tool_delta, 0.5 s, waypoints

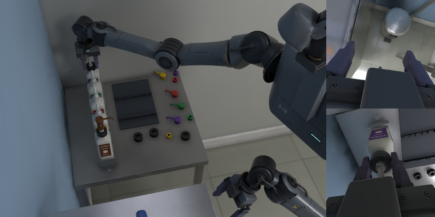R -302 1269 1249, 0 100 0, 98 0 18, 39. L 202 1268 603, -47 87 -16, -31 0 95, 94. Base. Camera 2243, 0 78 62, 100 0 0

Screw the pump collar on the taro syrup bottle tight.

R500500500500500633492 L500500500 B500500500
